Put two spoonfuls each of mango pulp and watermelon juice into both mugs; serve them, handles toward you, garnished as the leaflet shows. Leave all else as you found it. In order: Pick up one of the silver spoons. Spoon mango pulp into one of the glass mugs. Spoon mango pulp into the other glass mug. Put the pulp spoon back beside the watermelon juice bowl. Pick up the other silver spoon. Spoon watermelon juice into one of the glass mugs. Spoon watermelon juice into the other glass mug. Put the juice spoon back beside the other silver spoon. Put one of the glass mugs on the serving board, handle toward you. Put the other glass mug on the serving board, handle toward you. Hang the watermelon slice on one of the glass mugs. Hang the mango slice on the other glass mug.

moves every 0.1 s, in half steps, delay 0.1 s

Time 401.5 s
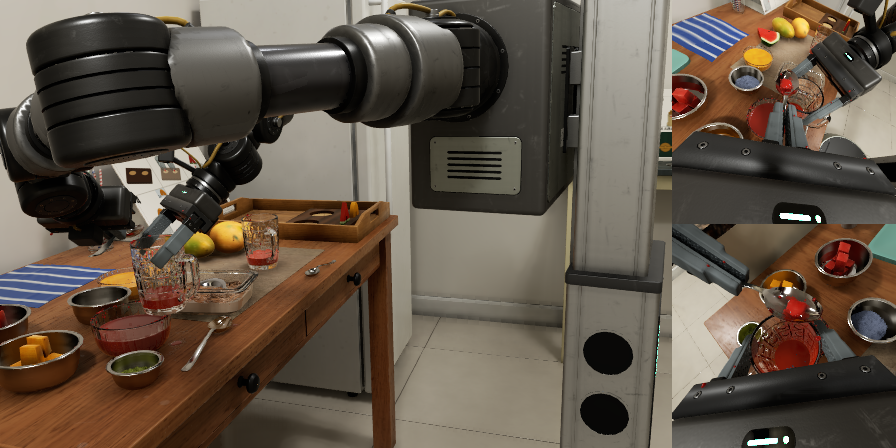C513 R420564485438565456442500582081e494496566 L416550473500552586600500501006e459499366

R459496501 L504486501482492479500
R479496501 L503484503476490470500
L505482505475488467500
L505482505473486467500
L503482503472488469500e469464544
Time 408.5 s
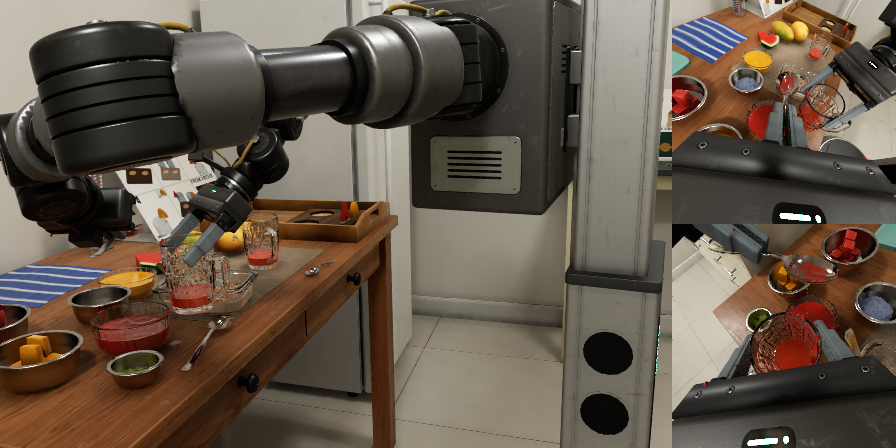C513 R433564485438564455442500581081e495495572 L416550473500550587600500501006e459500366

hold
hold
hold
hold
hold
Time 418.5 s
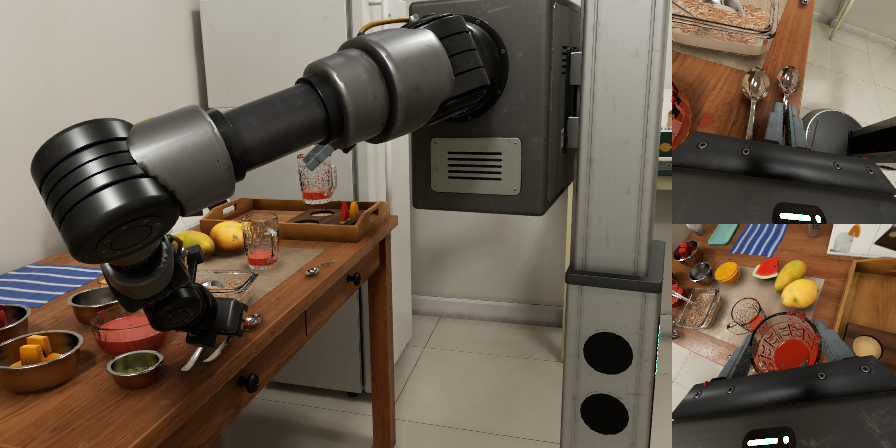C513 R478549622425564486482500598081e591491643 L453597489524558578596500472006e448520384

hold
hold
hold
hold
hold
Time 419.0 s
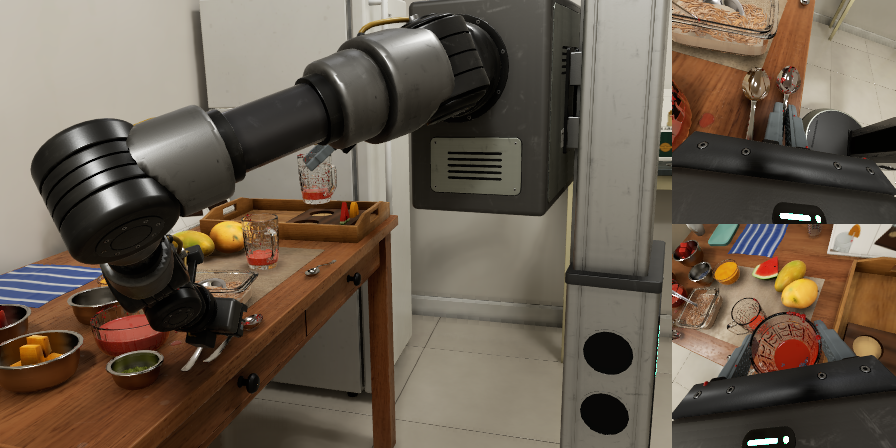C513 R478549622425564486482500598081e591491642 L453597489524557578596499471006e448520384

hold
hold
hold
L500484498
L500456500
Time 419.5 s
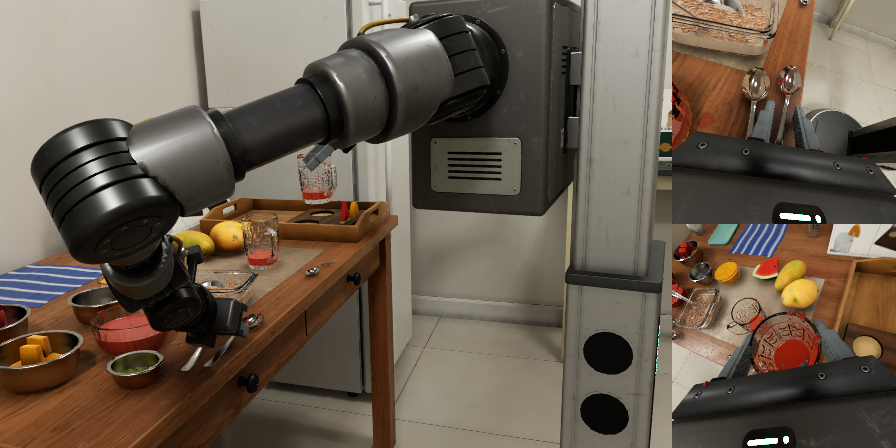C513 R478549622425564486482500598081e591491642 L453597489524558578596499471027e448520384

L502432511500498502540e499464487
L507418530498492501540e492462500
L514420557498486500540e481470520
L516426582498480500540
L516436598496476499540
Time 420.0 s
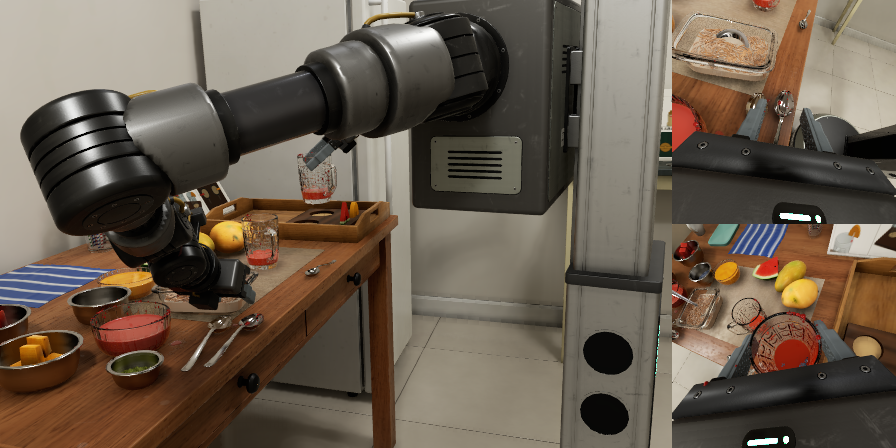C513 R478549622425564486482500598081e591491643 L454582495519558579597500476055e447513384

L516444606496474501534
L513454610496474501500
L511466611498478501500
L506476616498480500500e464490635
L501486619498480500500e473490642
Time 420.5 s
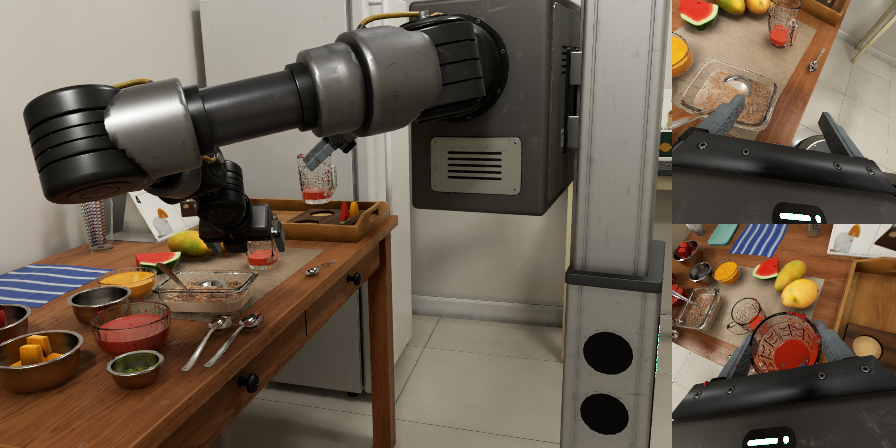C513 R478549622425564486482500598081e591491643 L457570518504561579600499495104e436511407

L499492619498480501500e483486644
L499496617498480501500e495488643
L499494619498480501500e504488641
L499494619498482501500
L499496619496482501500
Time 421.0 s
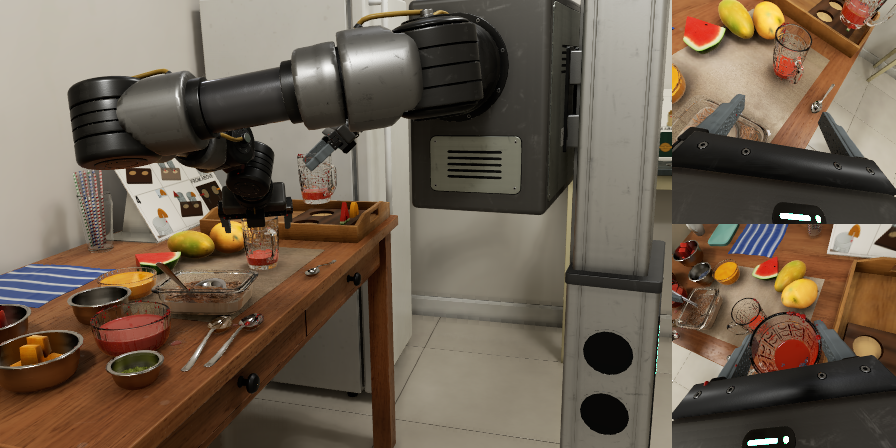C513 R478549622425564486482500598081e591491643 L457567551490562577599499514104e433508442

L499496617496480499500
L498496604498482500500
L499496584498486501500
L498498553498492501500
L498498524
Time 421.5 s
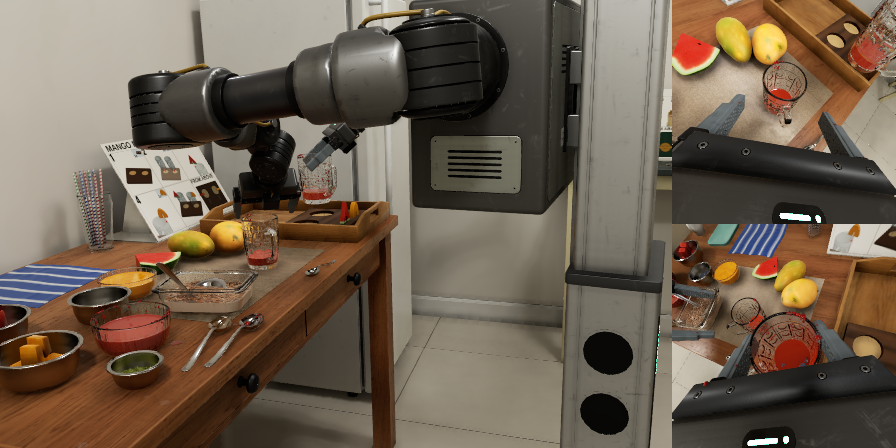C513 R478549623425564486482500598081e591491643 L457566578479564574596500528104e441507472

L499500504500498500500
hold
L500500498
L498502501
L490514516
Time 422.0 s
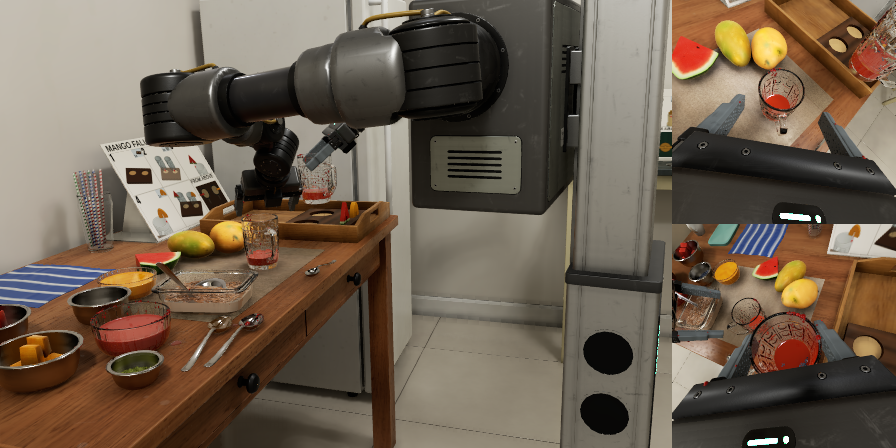C513 R478549622425564486482500598081e591491643 L457566581477565573595500530104e443507475

L484528533502500500500
L480536543
L482538543
L484536541
L489534540
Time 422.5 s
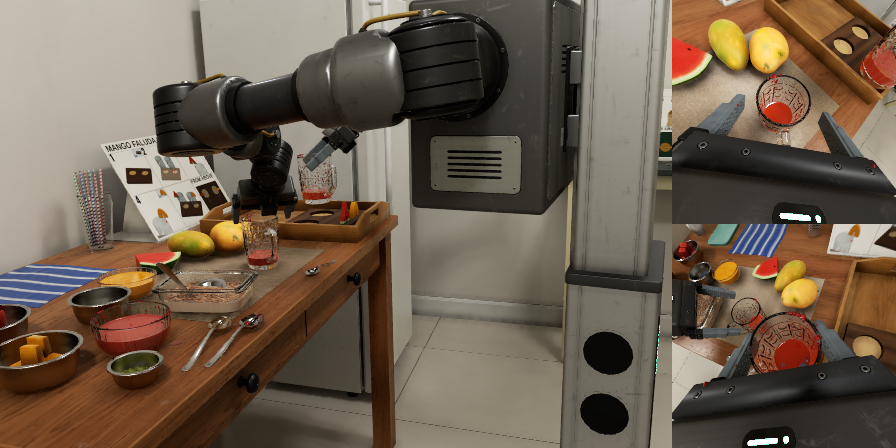C513 R478549622425564486482500598081e591491643 L453573589477564573595500530104e446512480

L487532536
L490528533
L493518521
hold
hold
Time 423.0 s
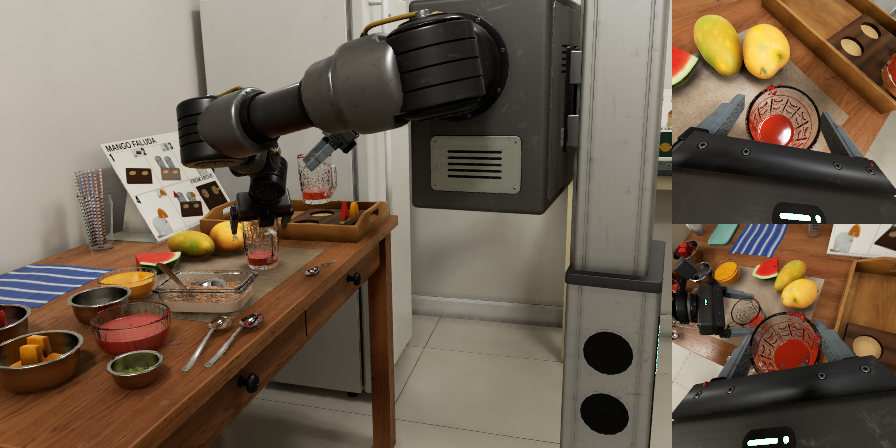C513 R478549622425564486482500598081e591491643 L450580597477564573596500530104e452517487

L503498497500500500460
L500498498500500500460
L500498500500500500460
L500498500500500500460
L500498498500500500460
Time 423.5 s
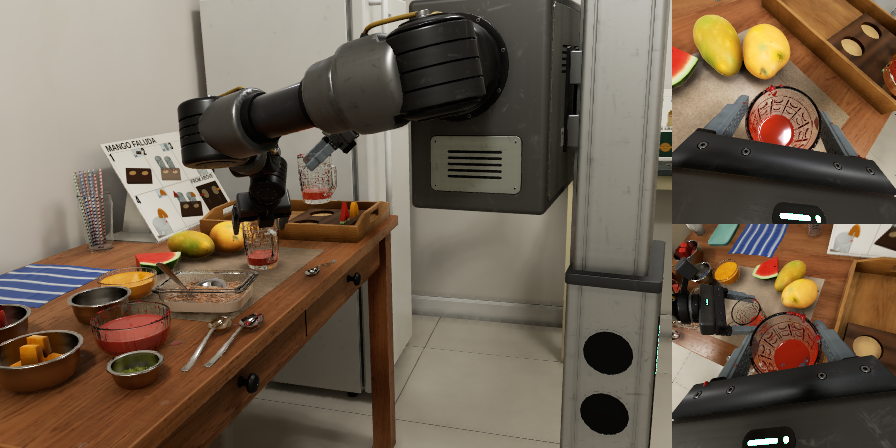C513 R478549622425564486482500598081e591491643 L450580598477564573595500530087e452517487

L500498498500500500490
L500498498500500500490
L500498498500500500490
L500496498
L501478496
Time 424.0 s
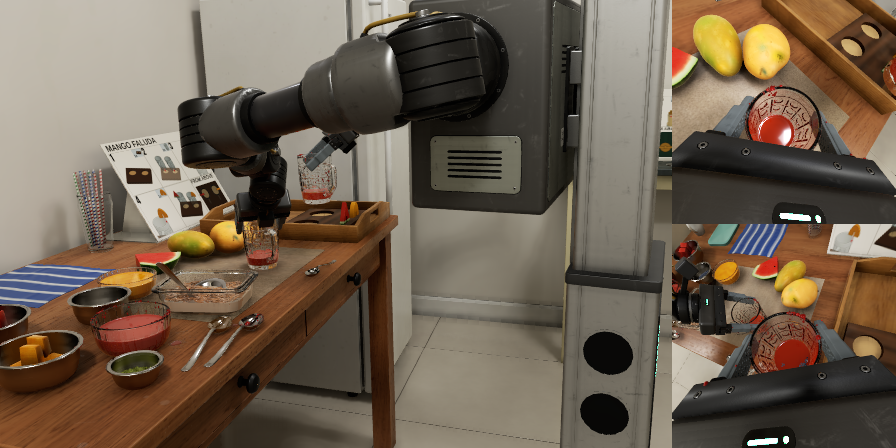C513 R478549622425564486482500598081e591491643 L450580598477564573595500530081e452517487

L500454490
L500428482502498500500
R501496494 L499418469500496500500
R496496481500498500500 L496420448500490500500
R490496463500494500500 L492432430500484500500e469452458
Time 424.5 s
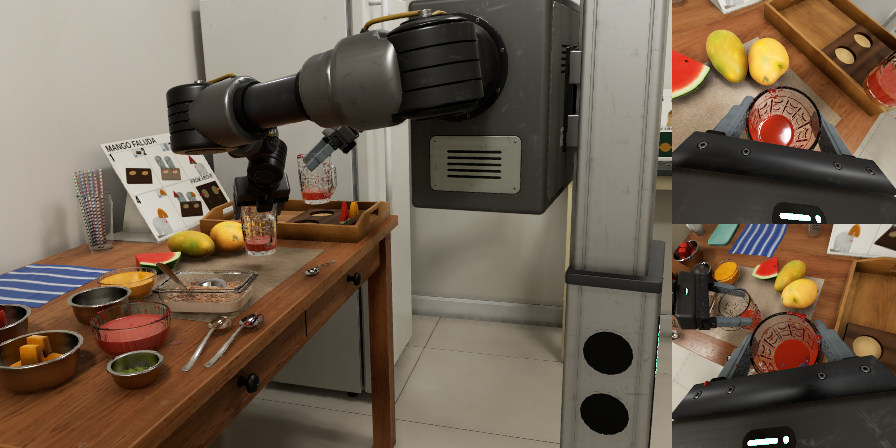C513 R478549622425564486482500598081e591491643 L450569594476564573595500531081e448510484

R483496443500488500500 L487448413500478500500e468462452
R476496429500486500500 L485456406500476500500e470466452
R475496422500486500500 L486462402500474500500
R474496418500484500500 L486464402500474500500
R475496420500484500500 L485464404502474500500
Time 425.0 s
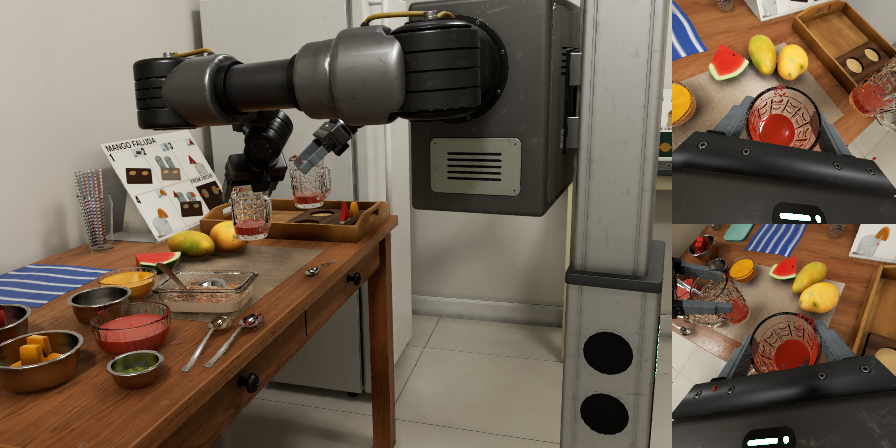C513 R473549609426564480474500596081e583491642 L448557574464565568588500547081e441501473

R478496425500486500500e448490494 L486466409500476500500
R483496441500488500500e458492494 L489470424500478500500
R487496458500492500500e468494495 L492478445500484500500e499454496
R495498476e484498498 L497488469e500468500
R500496492500498502500e494498499 Le500482500
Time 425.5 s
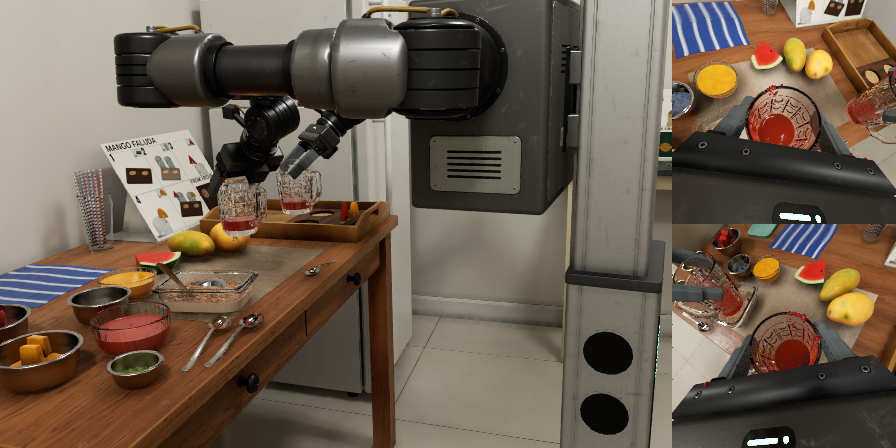C513 R468549593429565472463500593081e571490641 L445550554453564560578499562081e438492466

L500498498500498500500
hold
hold
hold
hold
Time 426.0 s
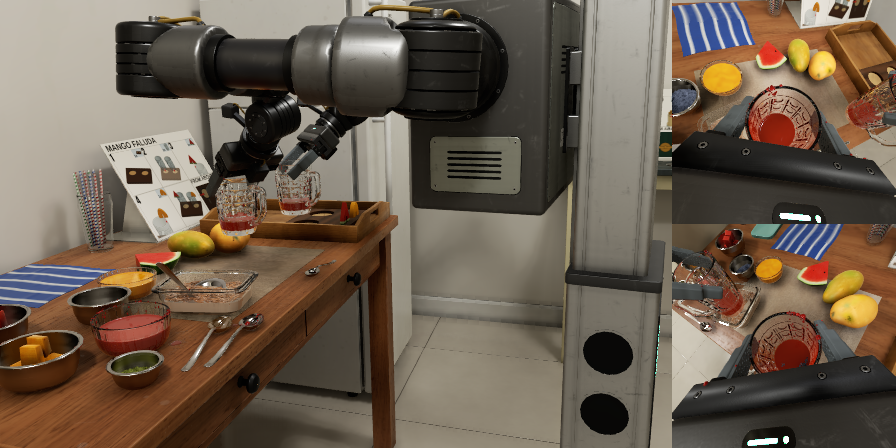C513 R468549592429564471462500593081e571489641 L444549553451564559577500563081e438490467

hold
hold
B500500498
B499500491
B497500481
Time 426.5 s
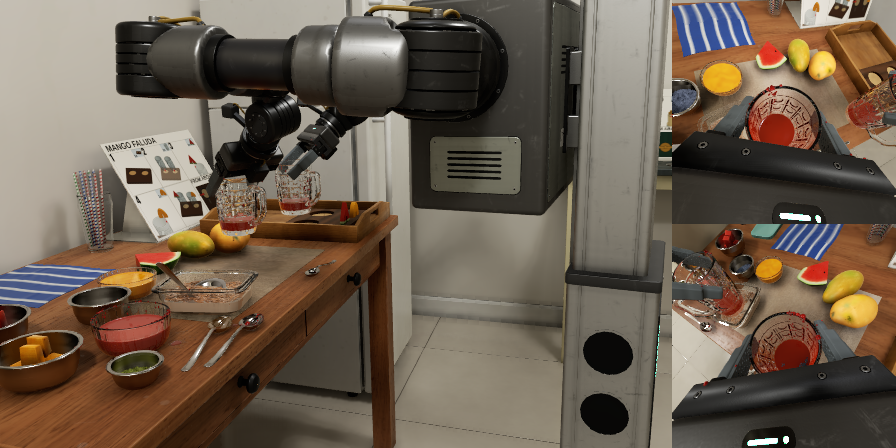C513 R468549592429564471462500593081e571489641 L444549553452564560577500563081e438490467

B495500471
R506496501500500500500 B494500462
R506496501 B493500453
L504496501 B492500445
R504498499 B491501438
